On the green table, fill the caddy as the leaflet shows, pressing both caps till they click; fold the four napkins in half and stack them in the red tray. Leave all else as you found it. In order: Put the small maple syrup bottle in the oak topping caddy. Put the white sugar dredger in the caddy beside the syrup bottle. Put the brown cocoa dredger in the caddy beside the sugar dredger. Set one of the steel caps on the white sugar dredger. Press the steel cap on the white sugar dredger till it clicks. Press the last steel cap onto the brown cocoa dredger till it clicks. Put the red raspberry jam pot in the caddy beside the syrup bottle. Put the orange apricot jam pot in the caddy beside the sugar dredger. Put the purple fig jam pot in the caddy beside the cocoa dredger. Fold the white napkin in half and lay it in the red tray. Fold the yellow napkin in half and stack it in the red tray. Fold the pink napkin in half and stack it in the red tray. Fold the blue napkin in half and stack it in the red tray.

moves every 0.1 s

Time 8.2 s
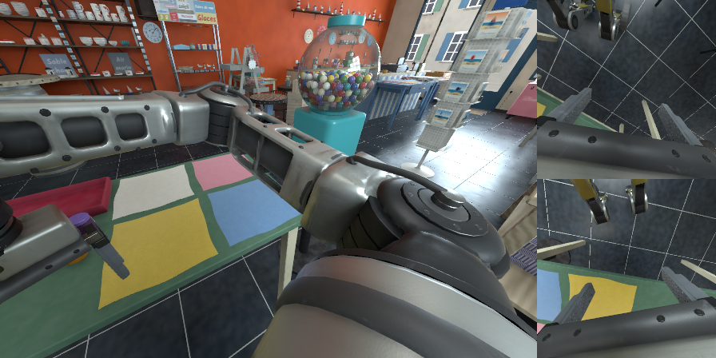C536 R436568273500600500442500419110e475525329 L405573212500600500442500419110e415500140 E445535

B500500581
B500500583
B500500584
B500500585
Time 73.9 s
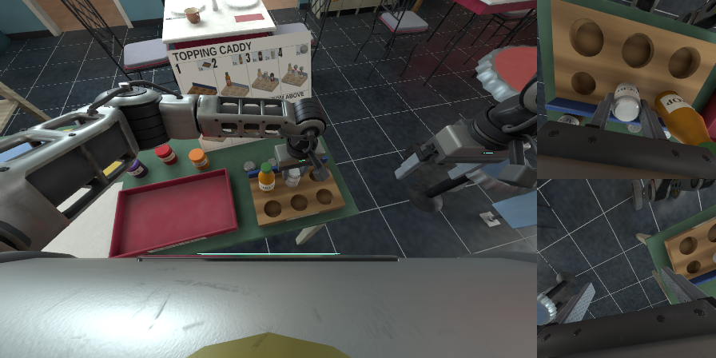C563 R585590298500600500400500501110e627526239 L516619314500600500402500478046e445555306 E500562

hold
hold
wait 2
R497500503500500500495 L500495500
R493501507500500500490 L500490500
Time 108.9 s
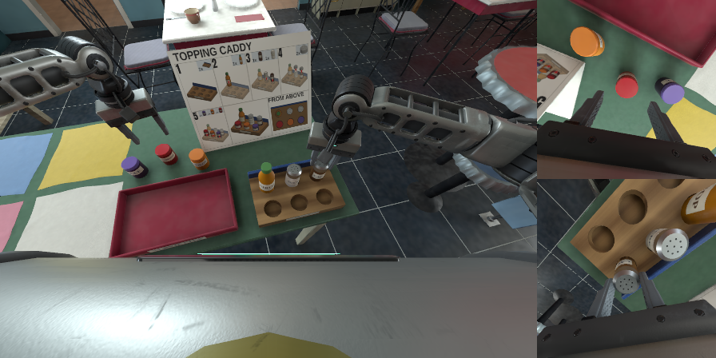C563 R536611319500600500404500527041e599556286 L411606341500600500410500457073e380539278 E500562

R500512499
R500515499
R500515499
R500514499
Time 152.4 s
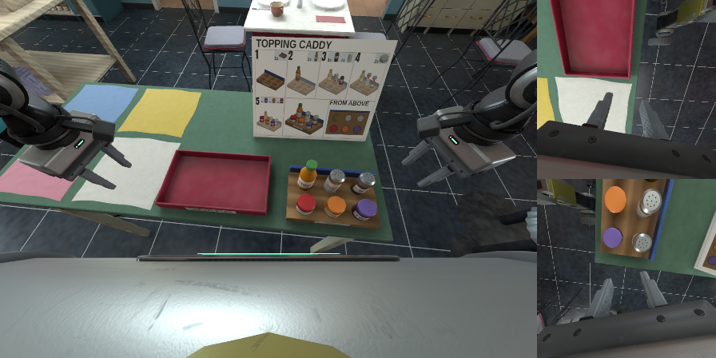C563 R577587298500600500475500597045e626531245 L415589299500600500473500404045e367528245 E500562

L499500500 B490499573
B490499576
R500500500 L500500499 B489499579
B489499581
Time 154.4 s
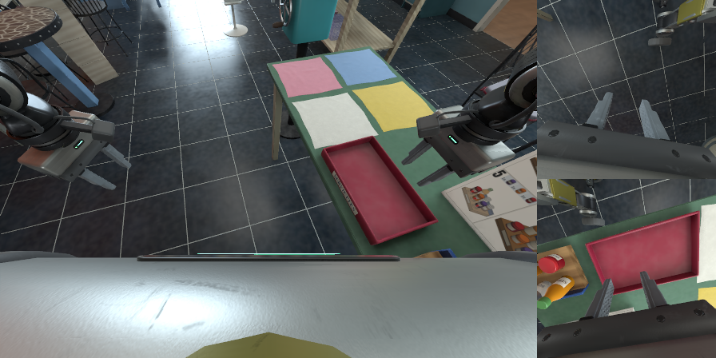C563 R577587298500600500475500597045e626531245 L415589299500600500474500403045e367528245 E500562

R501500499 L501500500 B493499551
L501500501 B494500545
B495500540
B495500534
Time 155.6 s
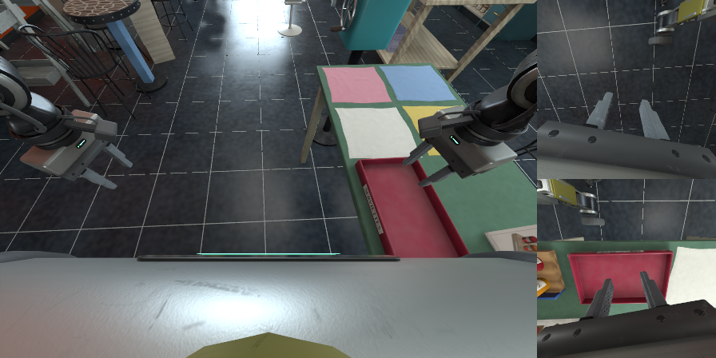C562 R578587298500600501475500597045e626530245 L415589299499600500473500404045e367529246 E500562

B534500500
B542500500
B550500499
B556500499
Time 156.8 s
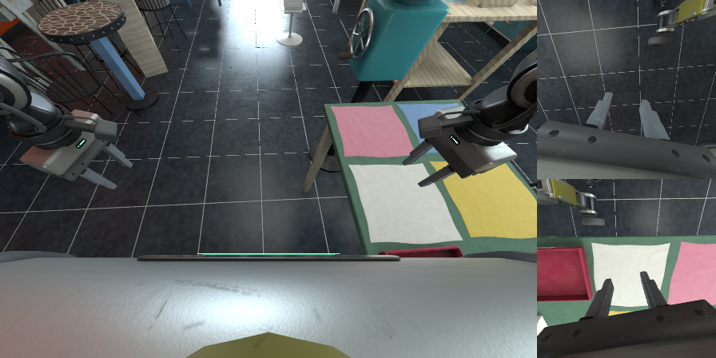C563 R578587298500600500475500597045e626530248 L415589299499600500473499404045e367529249 E500562

B552500499
B544500500
B536500500
B527500500
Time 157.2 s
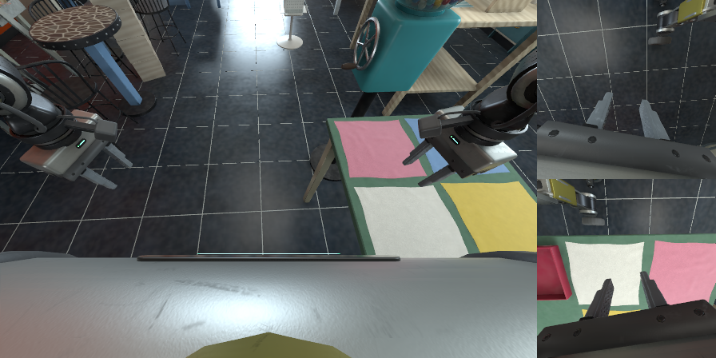C563 R578587298500600500475500597045e626530244 L415589299499600499473499404045e367529245 E500562

B518500499
B508500500
B502500497
B501500492
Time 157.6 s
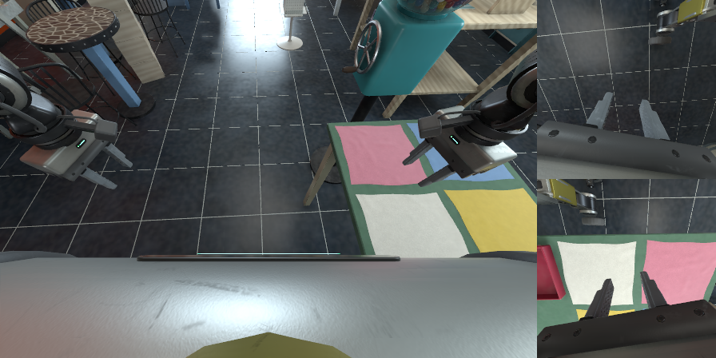C563 R578587298500600500475500597045e626530245 L415589299499600500473499404045e367529246 E500562

B503500485
B504500478
R500500500 B506500471
R500500499500501500500 B507499464
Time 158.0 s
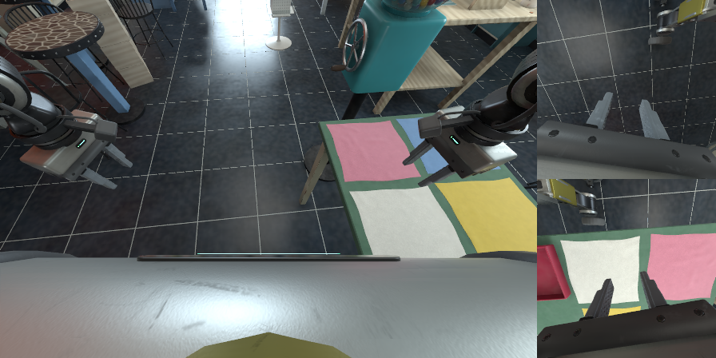C563 R578587298500600500475500597045e626530245 L415589299499600500473500404045e367529246 E500562

B508499458
L501500501 B509500452
R501500499 B510500447
B510499442
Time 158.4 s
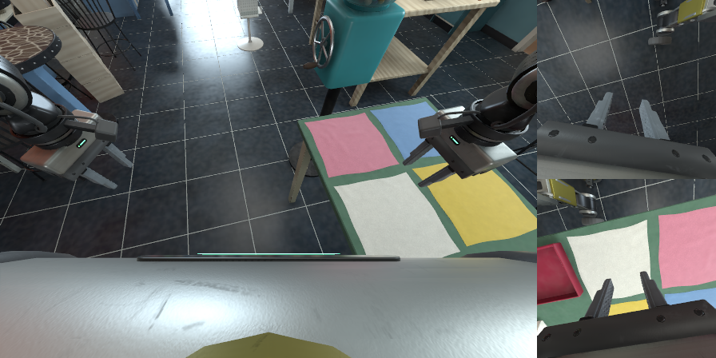C563 R578587298500600500476500597045e627530244 L415589299499600500473499404045e367529246 E500562

B511499437
B512499432
B513499428
B513499424
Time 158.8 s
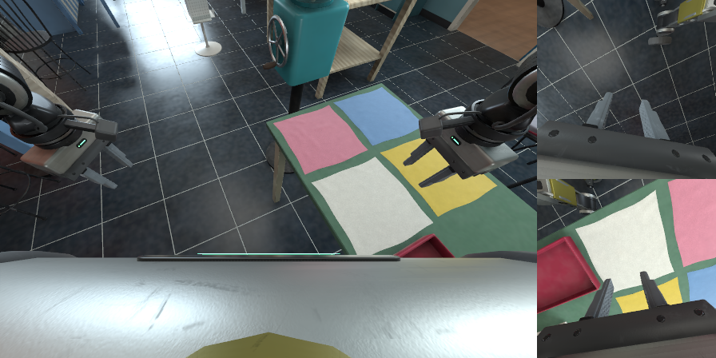C563 R578587297500600500476500597045e627530244 L415589299499600500473499404045e367529246 E500562

B514499421
B514499419
L500500501 B515499418
B515499416
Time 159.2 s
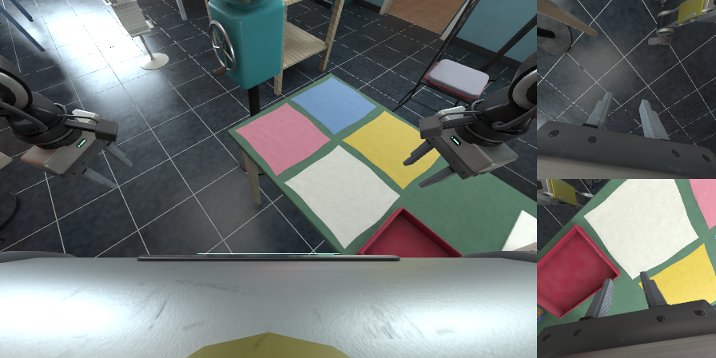C563 R578587298500600500476500597045e626530244 L415589299499600499473499404045e367529246 E500562

B515499415
B515499415
B515499416
B515499417
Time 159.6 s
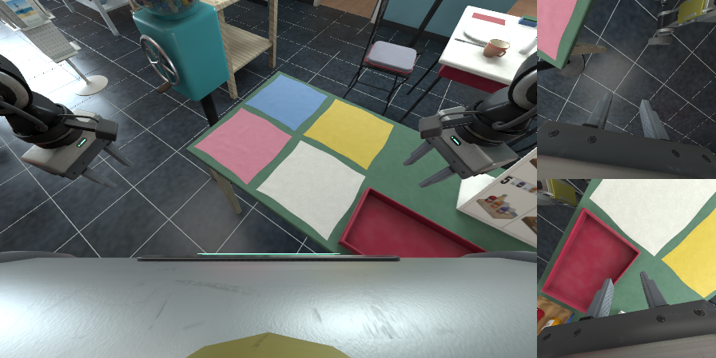C563 R578587298500600500476500597045e626530244 L415589300499600499473499404045e367529246 E500562

B515499418
B514499420
B513499423
B513499426
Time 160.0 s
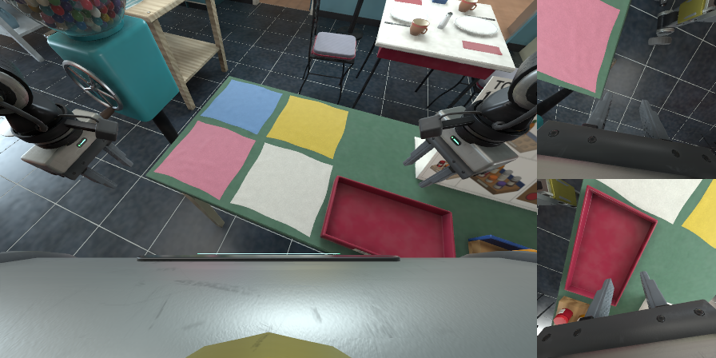C563 R578587297500600500476500597045e626530244 L415589300499600499473499404045e367529246 E500562

B513499430
B512499434
B511499439
L500500499 B510500444
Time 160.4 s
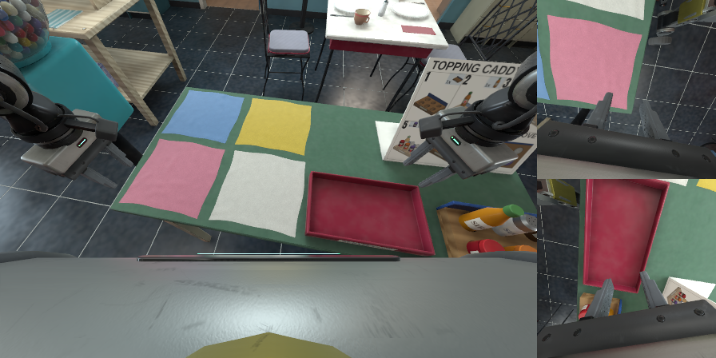C563 R578587297500600500476500597045e627530242 L415589299499600499473499404045e368529249 E500562

B509500450
B508500455
B507499461
R500500500 B505500468
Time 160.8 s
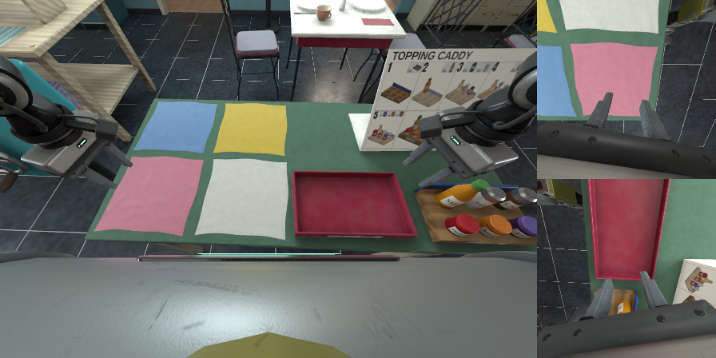C563 R578587297500600500476500597045e627530243 L415589299499600500473499404045e368529248 E500562

B504500475
L499500499 B503500481
R499500501 B503500488
L500500499 B501500495
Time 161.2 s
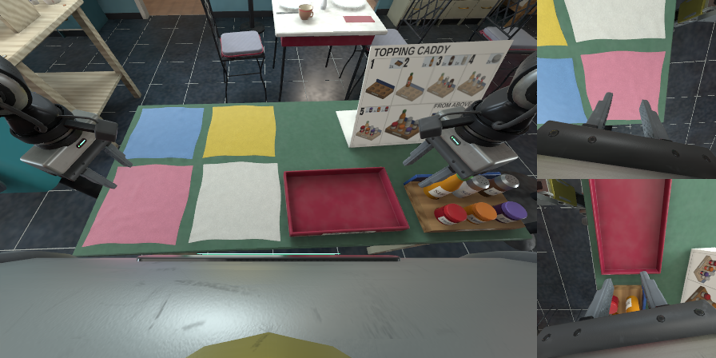C563 R578587298500600500476500597045e626530244 L415589299499600500473499404045e367529246 E500562

hold
hold
hold
hold
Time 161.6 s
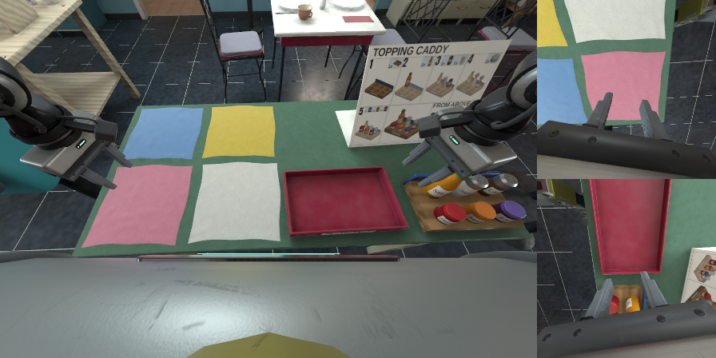C563 R577587298500600500476500597045e626530245 L415589299499600500473500404045e367529246 E500562

hold
hold
R494502500500500500504 L503502500500500500504
R487504501500501500505 L507505501500499500505
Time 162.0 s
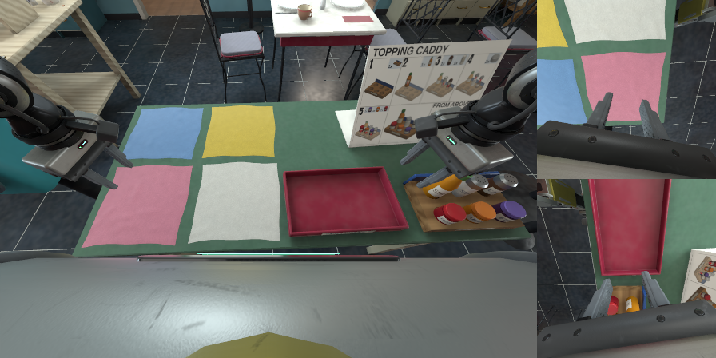C563 R576588298500600500476500597050e626531245 L416590299499600500474500404050e367529246 E500562

R480507501 L510508502500498499500
R474509502500502501500 L513510502500497499500
R466512502500503501500 L517512502500497499500
R460513502500503501500 L521514502500496499500
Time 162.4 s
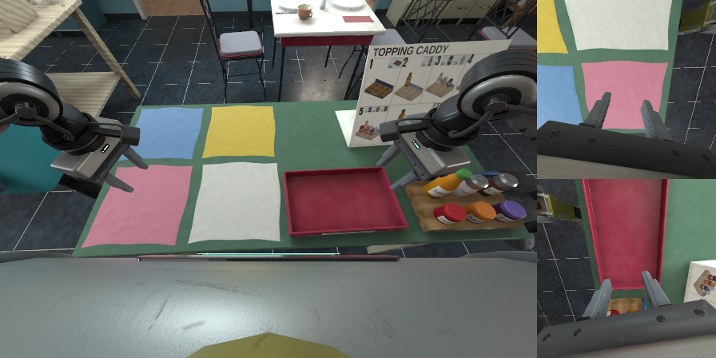C563 R563592299499600500479500598050e624538255 L422595300501600500478500403050e368531251 E500562

R458514503500503501500 L521516503500495499500
R457514503500504501500 L522516503500495499500
R457514502499504502500 L522515503500494498500
R458514502499504502500 L521515503500494498500
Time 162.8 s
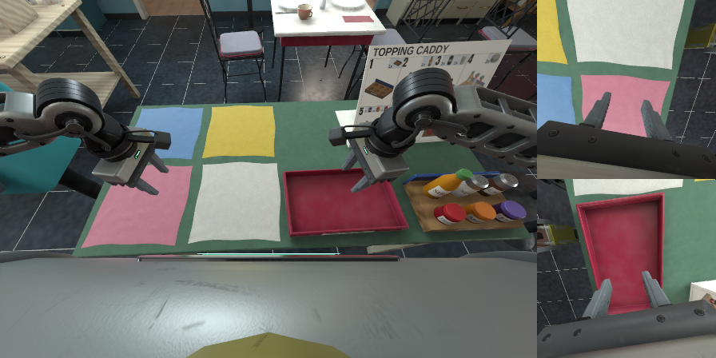C563 R547597300497600500484500599050e614549271 L431601301502600499485500401050e371536260 E500562

R458514503500504501500 L521516503500494498500
R457514503500504501500 L521516502500494498500
R458514503500504502500 L519517502500494499500
R458514503500504502500 L518519502500495499500
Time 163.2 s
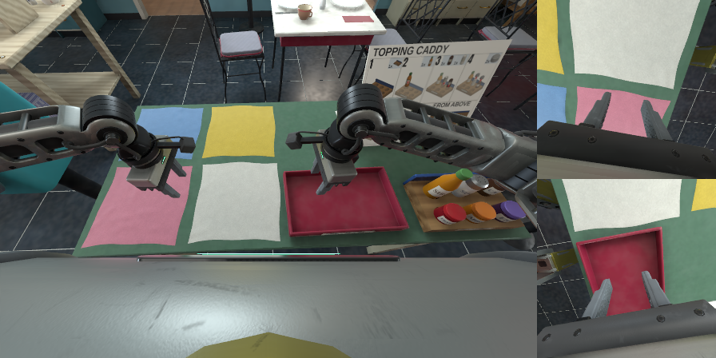C563 R526604302495600499491500600050e600559283 L440609302505600499495500400050e375541267 E500562

R458514503500504502500 L516521502500495498500
R458515502500504501500 L513522502500495498500
R461519502501503501500 L510523502501496499500
R465524502501502501500 L509524501501497499500e507510507
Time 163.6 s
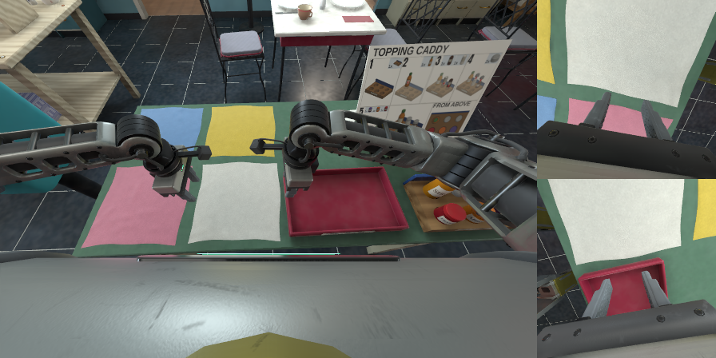C563 R511611303494600500496500600050e584566290 L445617303506600500501500400050e379547271 E500562

R473527502500502501500 L506523500500498499500
R481529501 L503521501
R489529501 L501519500
R494527500 L501516500
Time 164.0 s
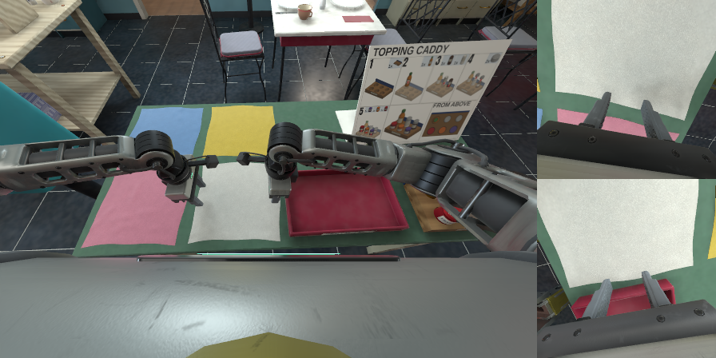C563 R502623303494600500497500600050e576572290 L447627303507600500503500400050e381551273 E500562

R498522500 L500513500
R500518500 L500511500
R500514500 L500508500
R500510500 L500506500
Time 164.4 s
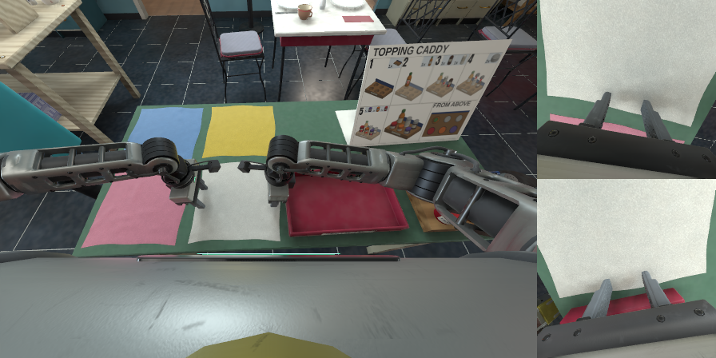C563 R501631303493600500497500600050e575575288 L447632303507600500503500400050e382553273 E500562

R500505500
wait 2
L500500500
R500501500 L500501500
R500502500 L500503500
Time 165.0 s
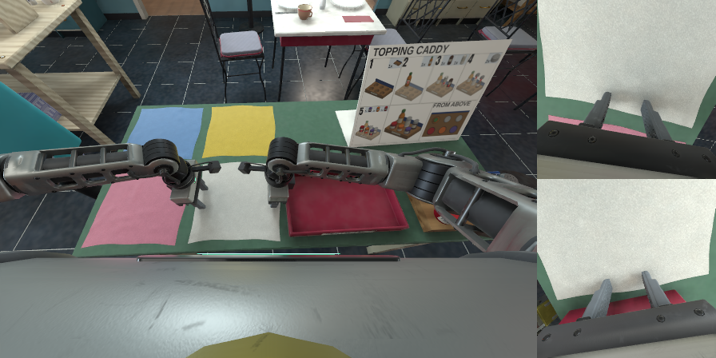C563 R501633303493600500497500600050e575575288 L447633303507600500503500400050e382553273 E500562

R500502500 L500504500
R500502500 L500503500
L500503500
R500501500 L500503500
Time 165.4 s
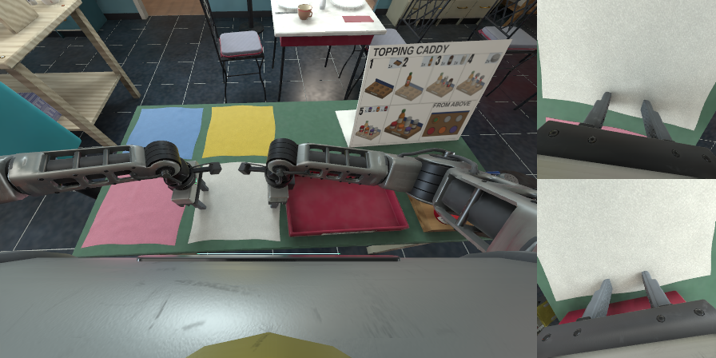C563 R501633303493600500497500600050e575575288 L447634303507600500503500400050e382554273 E500562

R500501500 L500503500
R500502500500500500493 L501504500500500500491
hold
L500503500500500500490
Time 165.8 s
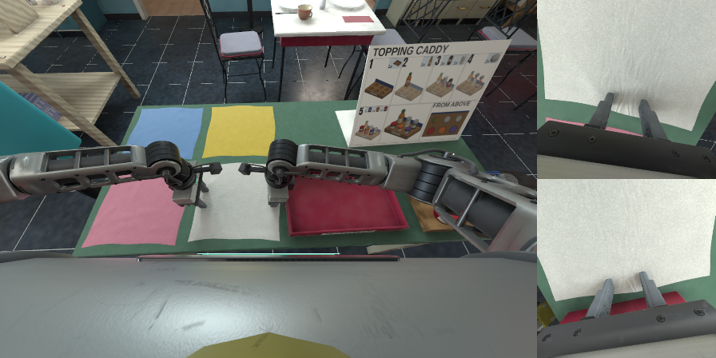C563 R501634303493600500497500600043e575575288 L447634303507600500503500400034e382554274 E500562

R500501500
R500502500 L500503500500500500509
hold
hold
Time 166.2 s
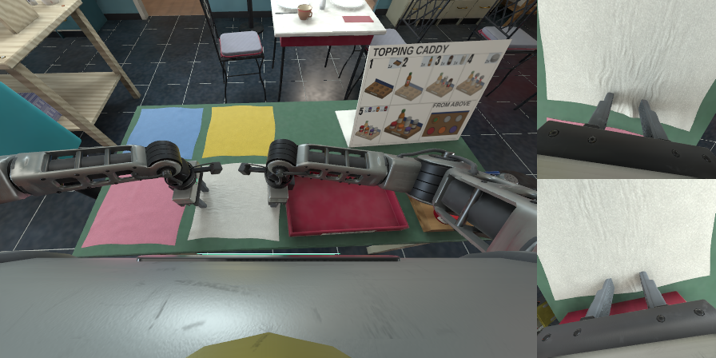C563 R501634303493600500497500600043e575575288 L447634303507600500503500400043e382554274 E500562

hold
R500502500500500500492 L500503499500500500492
hold
hold
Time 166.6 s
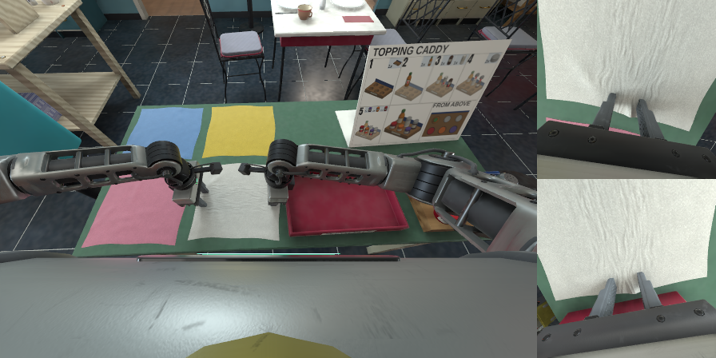C563 R501634303493600500497500600035e575575288 L447634303507600500503500400035e382554274 E500562

hold
R500503500500500500493 L499503500500500500493
hold
R500502500500500500492 L499504500500500500492
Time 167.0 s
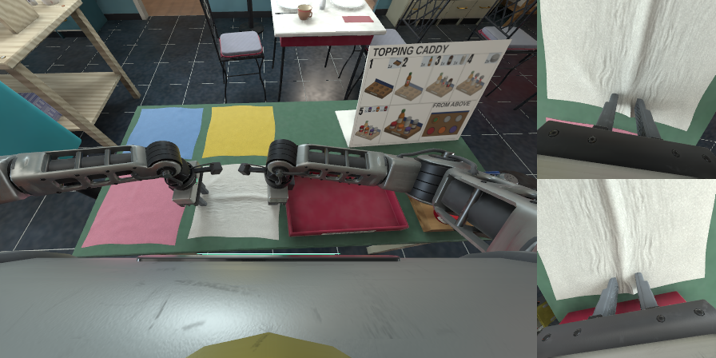C563 R501634303493600500497500600029e575575288 L447634303507600500503500400029e382554274 E500562

hold
R500502501500500500493 L499503500500500500492
hold
R501503501500500500493 L499504499499500500493
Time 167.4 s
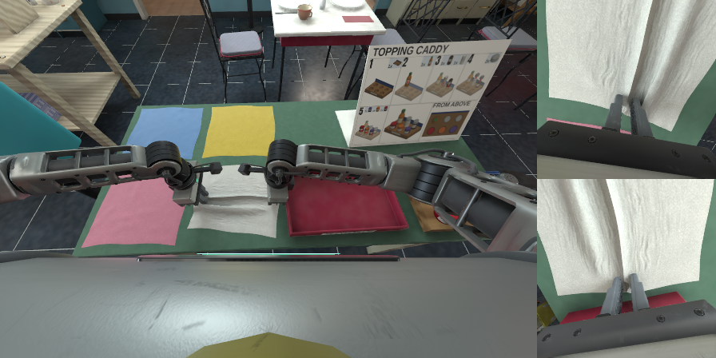C563 R501634303493600500497500600007e575575288 L448634303507600501503501400006e382554274 E500562

R501502501500500500493 L499504499499500500493
hold
R501503501
hold
hold
hold
hold
hold
hold
hold
hold
hold
hold
hold
hold
hold
hold
hold
L499505499
hold
L499504499
hold
hold
hold
hold
hold
hold
hold
hold
hold
hold
hold
hold
hold
hold
hold
L499505499
hold
L499504499
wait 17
R501499501 L499501499
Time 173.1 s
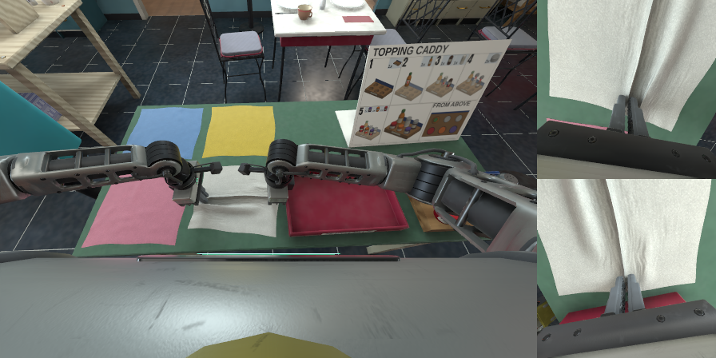C563 R501634303493600500497500600006e575575288 L448634303507600500503500400006e382554274 E500562

R501496501 L499497499
R501491500500500500495 L499492500
R500485500 L500486500500500500495
R500481500 L500481500
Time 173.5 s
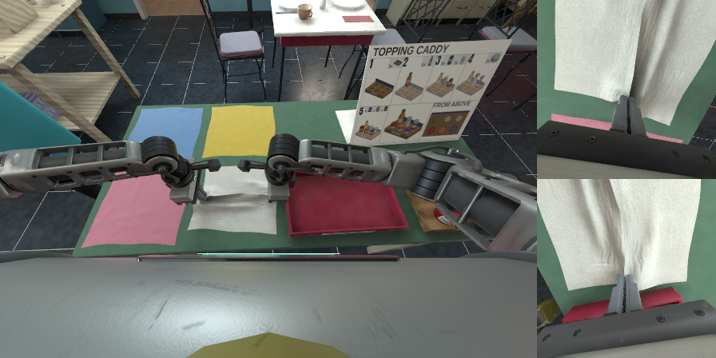C563 R501629303493600500497500600002e576574289 L447630303507600500503500400002e382553273 E500562

R500478500 L500478500
R500474500 L500474500
R500471500 L500471501
R500470500 L500470500
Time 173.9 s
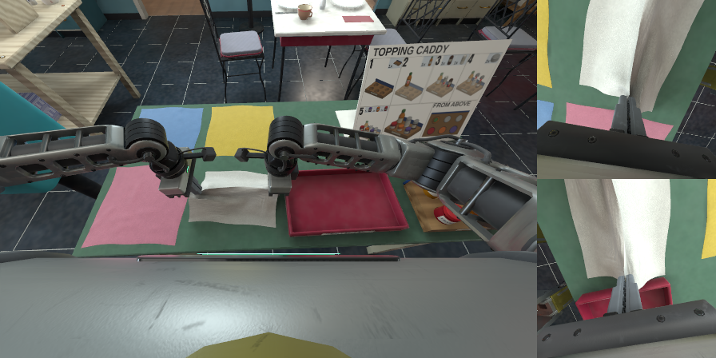C563 R501617303493600500497500600002e576571291 L447618303507600500503500400002e380549273 E500562

R499470500 L500470500
R499470500 L500470500
R500470500 L500470500
R500470500e499481512 L500470500
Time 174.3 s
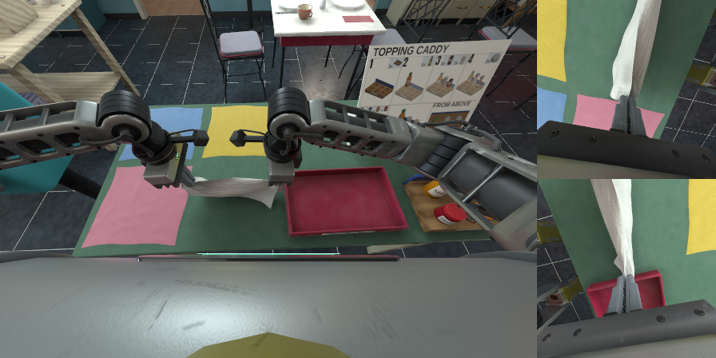C563 R501604303493600500497500600002e575566295 L447605303507600500503500400002e378544273 E500562

R500471500e500471516 L500470500
R500475501e501470515 L500474500
R500479500e500479510 L500479500
R500484500e499486506 L500484500
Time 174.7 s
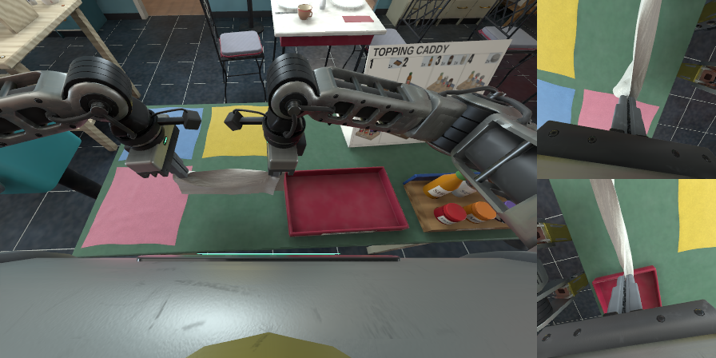C563 R501593303493600500497500600002e575555301 L447594303507600500503500400002e378540273 E500562

R500489500e500489504 L500489500
R500494500
L500499500
hold
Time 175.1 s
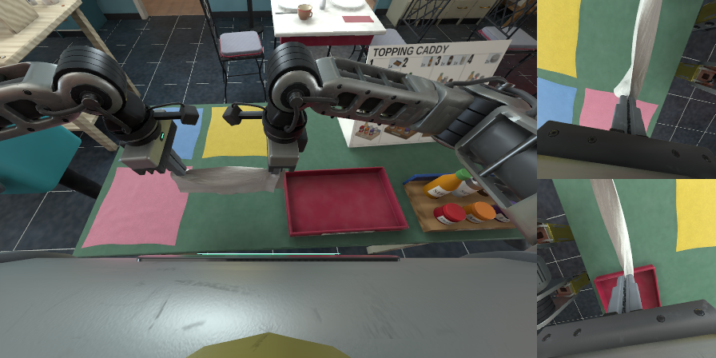C563 R501591303493600500497500600002e575552302 L447592303507600500503500400002e378539273 E500562

hold
hold
hold
hold
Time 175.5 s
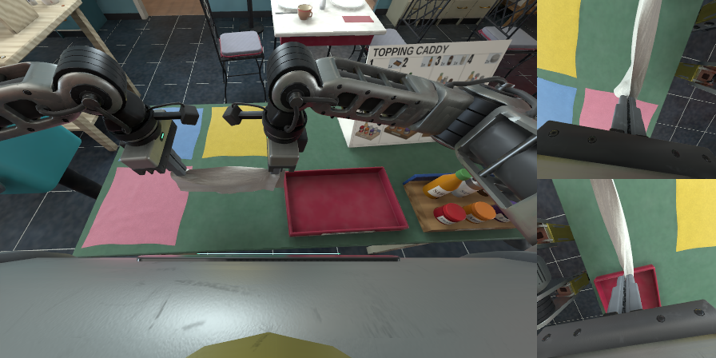C563 R501591303493600500497500600002e575552302 L447592303507600500503500400002e378539273 E500562

hold
hold
hold
hold
